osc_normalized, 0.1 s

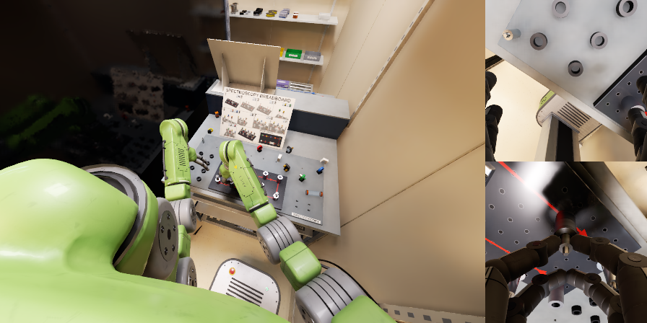R 464 250 85, 14 17 -98, -77 64 0, 7, tips 18 -11 146, 18 12 147, -18 6 144, -18 -6 144. L 417 432 111, 0 0 -100, 65 -76 0, 126, tips 18 74 147, 18 -74 147, -18 -74 147, -18 74 147. Base. Camera 102 32 761, 56 23 -79, 39 -92 0

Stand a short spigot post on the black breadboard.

[0.000, 0.000, 0.000, 0.000, 0.000, 0.000, 1.00, 0.000, -0.014, 0.007, 0.000, 0.022, 0.010, 0.000, 0.012, 0.004, 0.000, -0.012, 0.004, -0.003, 0.018, 0.000, -0.001, 0.001, 0.042, -1.00, 0.000, -0.019, 0.000, 0.000, 0.012, -0.003, 0.000, 0.019, 0.000, 0.000, -0.012, -0.003, 0.000, 0.000, 0.000]
